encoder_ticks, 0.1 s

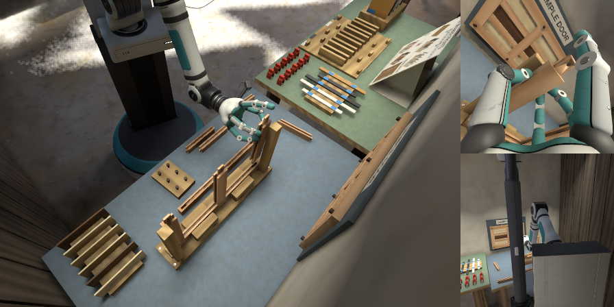R joints -15 40 114 -10 -64 95, 742 224 271, 92 40 -1, 40 -92 -2, 34, tips 0 -28 147, 90 -29 145, 15 20 146, -8 21 145, -98 -32 142. Torso joints 649. Base. Camera 1134 -108 934, -46 27 -85, 44 90 5
1876,2499,3350,1938,1324,3132,34,0,-28,147,90,-29,145,15,20,146,-8,21,145,-98,-32,142,649,0,0,2048

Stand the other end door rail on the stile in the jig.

1873,2522,3341,1955,1302,3129,20,-1,1,130,89,-29,145,22,-3,138,-17,-2,137,-100,-32,140,649,0,0,2048
